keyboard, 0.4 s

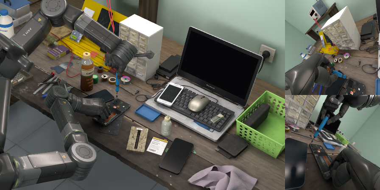R -65 1248 1377, 40 91 13, 90 -42 12, 0, tips 21 44 80, 17 48 125, 6 43 74, -10 40 66, -22 38 60. L -18 1124 1503, -7 99 9, 21 10 -97, 3, tips 17 -33 124, 16 -58 125, 7 -45 62, -10 -43 56, -22 -42 51. Camera 1264, 4 63 77, 100 -7 0

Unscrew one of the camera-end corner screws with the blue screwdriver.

L> a1 r2 w2 e38 x3
